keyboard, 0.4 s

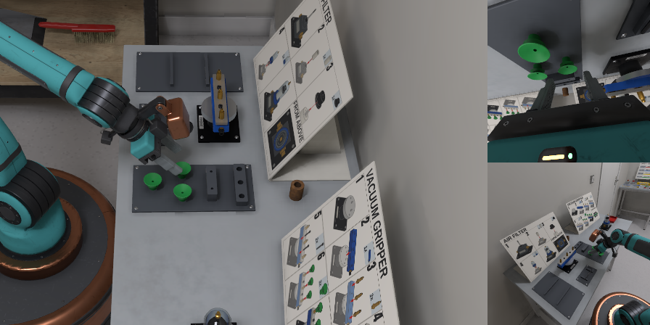R -62 1306 1188, 65 76 4, -7 0 100, 56. Camera 1370, 5 74 67, 100 -7 0

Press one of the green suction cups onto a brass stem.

> d6 f12 w1
